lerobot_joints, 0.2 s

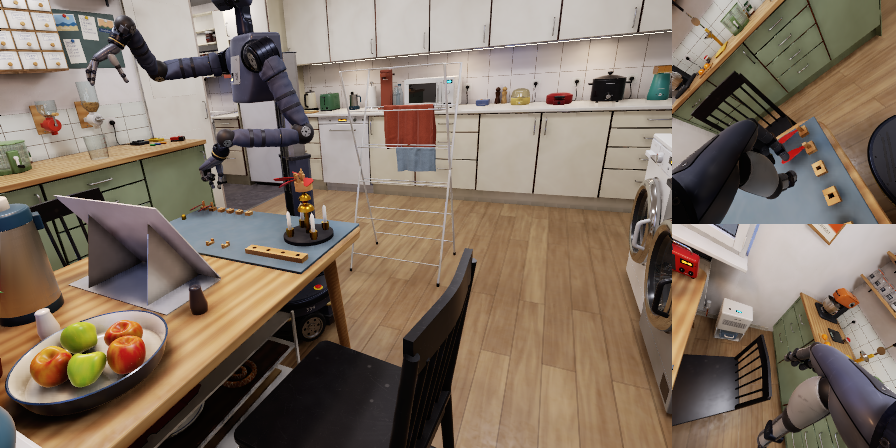R joints 85 19 -57 90 49 -103 54, 608 -59 1314, 0 0 -100, 100 1 0, 96, tips 15 -12 123, 21 106 124, 4 106 125, -13 107 122, -28 104 102. L joints -22 13 -2 119 38 -71 -50, 327 166 879, 1 1 -100, -58 81 0, 6, tips 15 -31 125, 16 -62 126, 6 -43 74, -10 -40 66, -22 -39 60. Torso joints 866. Base. Camera 681 1790 1270, -46 -82 -35, -86 51 -7
{"right_j1.pos": 84.8, "right_j2.pos": 18.6, "right_j3.pos": -56.7, "right_j4.pos": 90.1, "right_j5.pos": 49.5, "right_j6.pos": -103.1, "right_j7.pos": 54.3, "right_grip.pos": 100, "right_thumb_x.pos": 14.9, "right_thumb_y.pos": -12.1, "right_thumb_z.pos": 123.1, "right_index_x.pos": 21.1, "right_index_y.pos": 105.6, "right_index_z.pos": 124.2, "right_middle_x.pos": 4.0, "right_middle_y.pos": 106.3, "right_middle_z.pos": 125.3, "right_ring_x.pos": -12.5, "right_ring_y.pos": 106.7, "right_ring_z.pos": 121.6, "right_little_x.pos": -28.2, "right_little_y.pos": 104.4, "right_little_z.pos": 102.2, "left_j1.pos": -21.8, "left_j2.pos": 12.7, "left_j3.pos": -2.0, "left_j4.pos": 119.2, "left_j5.pos": 38.0, "left_j6.pos": -70.7, "left_j7.pos": -49.8, "left_grip.pos": 7, "left_thumb_x.pos": 14.7, "left_thumb_y.pos": -31.4, "left_thumb_z.pos": 124.8, "left_index_x.pos": 15.5, "left_index_y.pos": -62.3, "left_index_z.pos": 125.6, "left_middle_x.pos": 6.2, "left_middle_y.pos": -43.3, "left_middle_z.pos": 73.8, "left_ring_x.pos": -10.2, "left_ring_y.pos": -40.3, "left_ring_z.pos": 65.8, "left_little_x.pos": -21.7, "left_little_y.pos": -38.9, "left_little_z.pos": 59.7, "t1.pos": 866.0, "forward.pos": 0.0, "left.pos": 0.0, "turn_left.pos": 0.0}

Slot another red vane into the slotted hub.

{"right_j1.pos": 84.8, "right_j2.pos": 18.6, "right_j3.pos": -56.7, "right_j4.pos": 90.1, "right_j5.pos": 49.5, "right_j6.pos": -103.1, "right_j7.pos": 54.3, "right_grip.pos": 100, "right_thumb_x.pos": 14.9, "right_thumb_y.pos": -12.0, "right_thumb_z.pos": 123.1, "right_index_x.pos": 21.1, "right_index_y.pos": 105.6, "right_index_z.pos": 124.3, "right_middle_x.pos": 3.9, "right_middle_y.pos": 106.3, "right_middle_z.pos": 125.3, "right_ring_x.pos": -12.6, "right_ring_y.pos": 106.7, "right_ring_z.pos": 121.6, "right_little_x.pos": -28.2, "right_little_y.pos": 104.3, "right_little_z.pos": 102.2, "left_j1.pos": -17.1, "left_j2.pos": 12.9, "left_j3.pos": -8.9, "left_j4.pos": 113.3, "left_j5.pos": 36.9, "left_j6.pos": -68.6, "left_j7.pos": -49.7, "left_grip.pos": 7, "left_thumb_x.pos": 14.8, "left_thumb_y.pos": -31.6, "left_thumb_z.pos": 124.8, "left_index_x.pos": 15.5, "left_index_y.pos": -62.0, "left_index_z.pos": 125.6, "left_middle_x.pos": 6.1, "left_middle_y.pos": -43.3, "left_middle_z.pos": 73.9, "left_ring_x.pos": -10.3, "left_ring_y.pos": -40.4, "left_ring_z.pos": 65.4, "left_little_x.pos": -21.4, "left_little_y.pos": -38.9, "left_little_z.pos": 59.7, "t1.pos": 866.0, "forward.pos": 0.0, "left.pos": 0.0, "turn_left.pos": 0.0}
